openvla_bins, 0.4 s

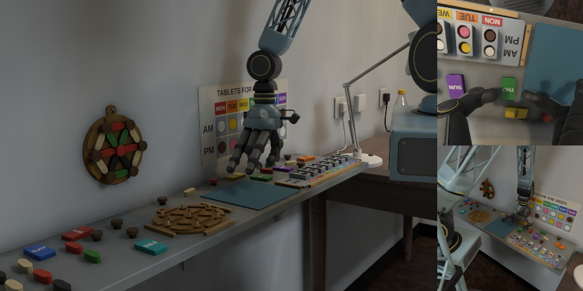R 128 57 1246, 1 99 14, -59 12 -80, 42, tips 0 -34 158, 30 125 157, 0 31 161, -30 122 159. Camera 340, -4 -98 -19

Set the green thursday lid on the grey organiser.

128 138 129 128 129 127 70 128 128 128 128 128 128 128 128 128 128 128 128
